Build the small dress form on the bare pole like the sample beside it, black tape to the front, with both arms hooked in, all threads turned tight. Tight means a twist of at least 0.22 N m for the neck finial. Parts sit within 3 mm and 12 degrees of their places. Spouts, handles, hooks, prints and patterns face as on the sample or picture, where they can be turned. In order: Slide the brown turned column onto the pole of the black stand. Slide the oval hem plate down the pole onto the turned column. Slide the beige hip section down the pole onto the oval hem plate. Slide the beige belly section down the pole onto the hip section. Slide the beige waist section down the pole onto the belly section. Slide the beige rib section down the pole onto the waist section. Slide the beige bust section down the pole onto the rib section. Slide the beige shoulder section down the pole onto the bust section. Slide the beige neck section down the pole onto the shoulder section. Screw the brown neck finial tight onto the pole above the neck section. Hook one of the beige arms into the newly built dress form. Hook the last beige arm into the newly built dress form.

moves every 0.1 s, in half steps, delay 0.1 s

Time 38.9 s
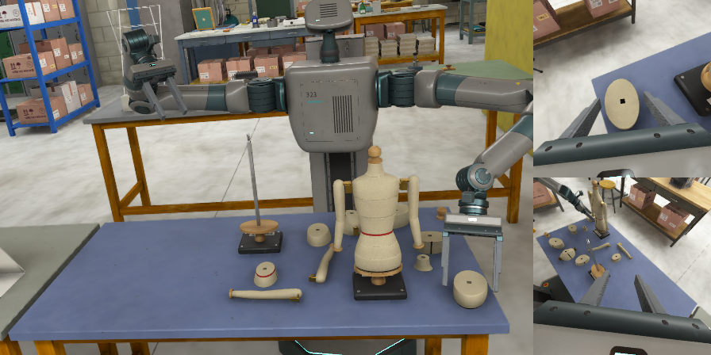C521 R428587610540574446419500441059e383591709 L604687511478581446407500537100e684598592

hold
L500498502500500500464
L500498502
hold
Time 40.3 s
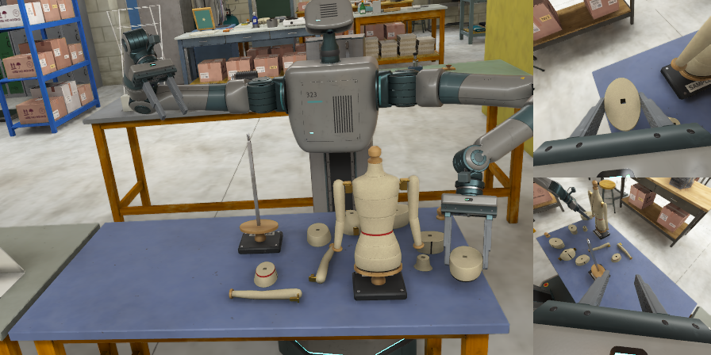C521 R428587610540574446420500441059e383591709 L606677526478581445407500537075e691596600

L406386600500528500500
L386388589500536500500
L373390580502540500500
L365392574500544500500
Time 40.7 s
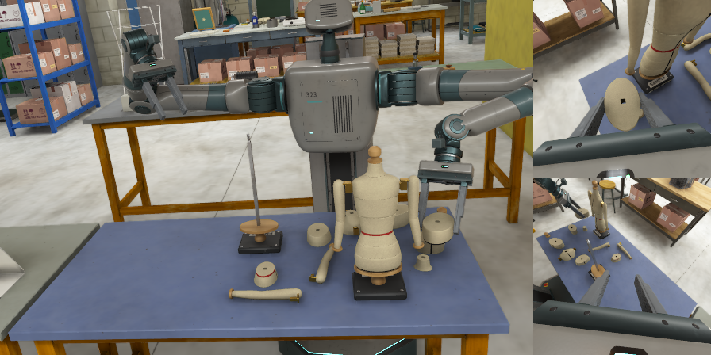C521 R428587610540574446419500441059e383591709 L591659541470581449413500550075e692589602

L363392572500546500500e437430441
L361394572500546500500e429422439
L363394572500546500500e417418440
L363394572500546500500e413414444
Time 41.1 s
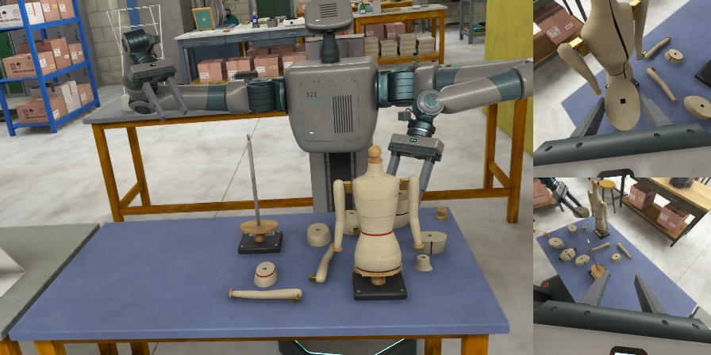C521 R428587610540574446419500441059e383591709 L570642552459581457428500569075e683580593

L363394572500546500500e407418446
L363394572500546502500e406416454
L365394572500546502500e398420459
L367394572500546502500e394422465
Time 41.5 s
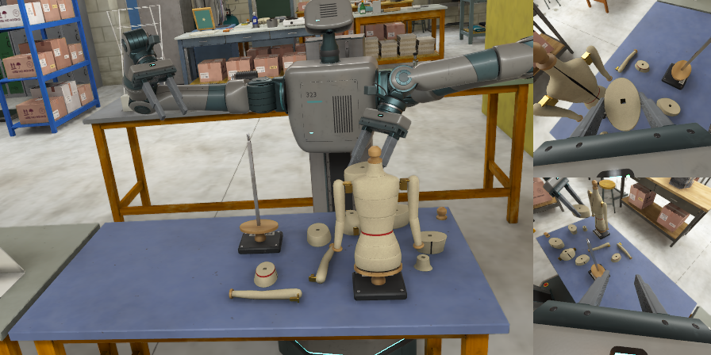C521 R428587610540574446419500441059e383591709 L548626563451581469447501585075e668566584

L367394572500546502500e390428467
L365396572500546502500e385434469
L365398574500546502500e379442471
L361404576500546502500e371450472
